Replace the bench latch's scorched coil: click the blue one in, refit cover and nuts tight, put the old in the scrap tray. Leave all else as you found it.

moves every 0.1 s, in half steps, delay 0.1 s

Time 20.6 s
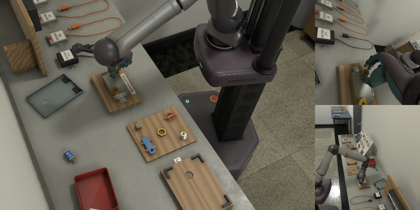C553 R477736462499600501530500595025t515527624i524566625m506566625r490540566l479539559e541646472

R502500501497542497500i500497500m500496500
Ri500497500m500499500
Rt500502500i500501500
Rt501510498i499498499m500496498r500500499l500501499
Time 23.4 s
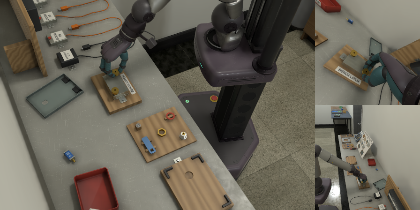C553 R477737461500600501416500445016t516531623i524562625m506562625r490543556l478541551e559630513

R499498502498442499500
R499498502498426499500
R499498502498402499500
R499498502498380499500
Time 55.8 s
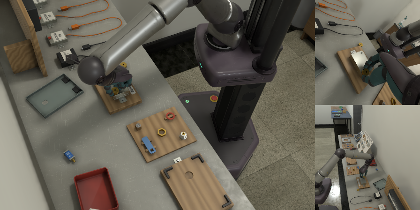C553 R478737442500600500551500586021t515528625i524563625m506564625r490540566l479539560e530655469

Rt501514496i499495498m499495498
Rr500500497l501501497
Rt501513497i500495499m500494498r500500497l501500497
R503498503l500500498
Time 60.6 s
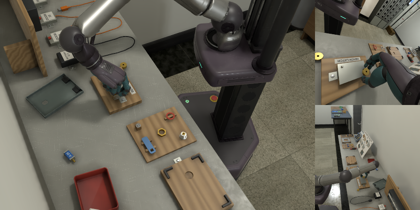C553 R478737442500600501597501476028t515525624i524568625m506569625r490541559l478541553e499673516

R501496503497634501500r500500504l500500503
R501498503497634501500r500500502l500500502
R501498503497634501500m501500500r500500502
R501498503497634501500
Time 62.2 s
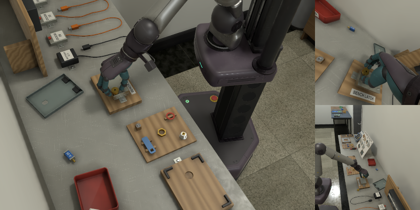C553 R478737442501600500407501464030t515525624i524569625m507570625r490541566l478539560e556631500

R499498502501596503500
R499496502501612503500
R502498501501622503500
R502498501500630500500
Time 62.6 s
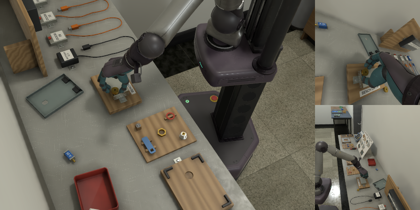C553 R478736442500600500402500522030t515525624i524569625m507570625r490541566l478539560e559633490

R504500501500634500500
R504502501501634498500
R506502500501634498500e440564417
R504502500501634498500
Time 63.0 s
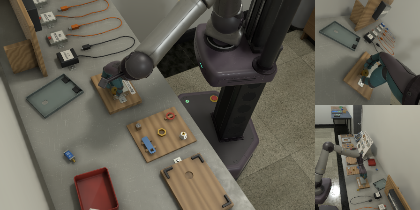C553 R478736442499600500447500585030t515524624i524569625m507570625r490541566l478539560e554640474

R504502501499634497500t501504500i500496500m500495500
R504502501499634497500
R504502500499626497500t500504500m500495500
R504502500499588497500t500499500i500496500m500495500
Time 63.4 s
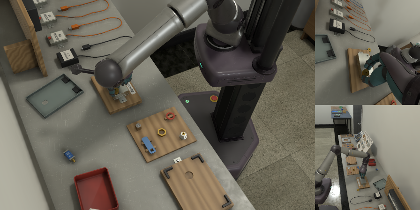C553 R478736442498600500514500599025t515526624i524567625m507566625r490541566l478539560e543651463

R504502501497546497500
R504500501497516497500i500496500m499500500
Rt501509498i499499499m499497498r500500499l501501499
Rt502518495i499496498m499493496r500500497l501500497
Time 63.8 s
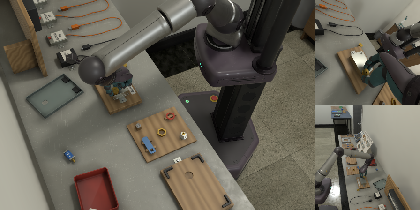C553 R478736442500600501551500586022t515526624i524562625m506563626r490541566l478539560e537656461

Rt502523493i499493498m500489496l501500497
R501500503500476500500t501518495i499493498m500491497r500500497l501500497
R501500503500434500500t501515496r500500497l501500497
R503500503500396500500t501514496i499495499
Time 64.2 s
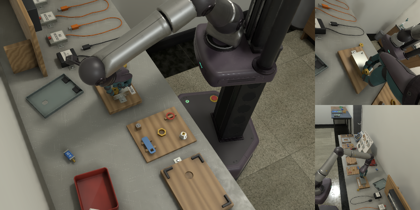C553 R478737442500600500545500589016t516531624i523561624m506562625r490540563l479539556e537656461

R503498503500374500500t500511497i499497499m500494497r500500497l500500498
R501498503500368500500t499512497r500500497l500500498
R501498503500366500500t499513496l500500498
R501498503500368500500r500501497l500501498e552436580
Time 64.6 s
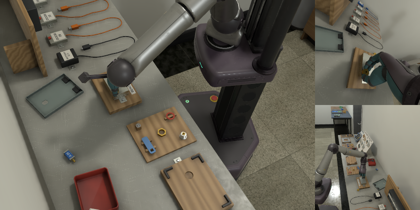C553 R478737442500600500473500596017t516530624i523561624m506562624r490540559l479539554e547647466

R501498503500368500500t499513496i500497499m500494498
R501498503499368502500t498512496l500501499
R503500503499366502500
R503500503499372502500r500501499l500501499
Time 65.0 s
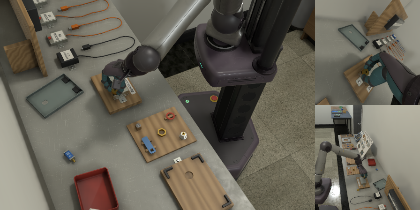C553 R478736441501600500412501548017t516530624i523561624m507562625r490541557l479540552e556637480

R503500503499382502500
R502500505500394500500
R500500504498408499500t498511497r499501499l500501500
R500500504497424501500
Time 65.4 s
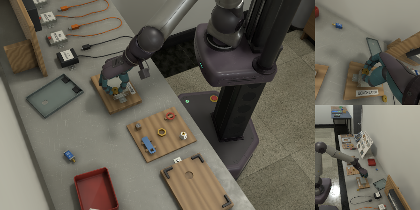C553 R478737442501600501402501480016t516531623i523562624m507563625r490542556l478541551e559632494

R500498504497434501500
R500500504497438501500
R499500504498438499500e450508562
R499500504498436499500
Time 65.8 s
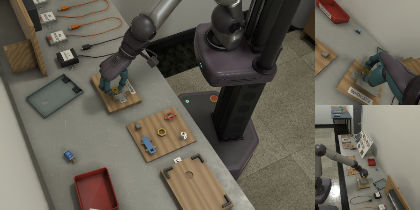C553 R478737442500600501418500442017t516531623i523562624m507563625r490543556l478542551e554631504

R499500504498434499500e440518567
R499500504498432499500
R499500502499416497500
R499498502497396497500
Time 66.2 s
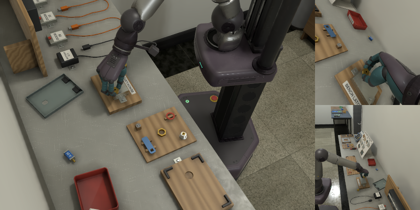C553 R478737442499600502448501415017t516531623i523562624m507563625r490543556l478542551e544634515

R499498504497378497500
R499498504495370496500
R499498504497368497500
R499498504497368497500
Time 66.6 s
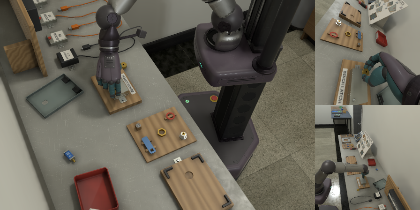C553 R478736442499600501517501401017t516530624i523562624m507563625r490543556l478542551e524646529

R499498502499368497500
R499498502499368497500
R499500502501368498500
R501500503501366498500
